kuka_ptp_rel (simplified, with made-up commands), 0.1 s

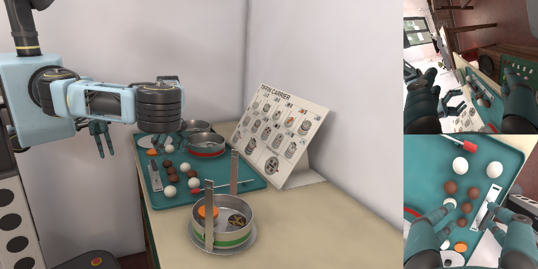R joints 89 67 -94 128 -93 86 60, 374 -227 113, -1 0 -100, -100 -2 1, 55, tips 19 -35 131, 19 36 131, -19 36 131, -19 -35 131. L joints -25 7 -10 140 69 -100 -79, 218 5 107, -20 -88 -42, 27 36 -89, 112, tips 19 66 131, 19 -66 131, -19 -66 131, -19 66 131. Torso joints 642. Base. Camera -61 -971 523, 56 74 -38, 79 -61 -1

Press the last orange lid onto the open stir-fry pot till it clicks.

R: PTP_REL {A1 -0.31, A2 -5.15, A3 0.33, A4 -2.14, A5 -0.02, A6 0.13, A7 5.45}
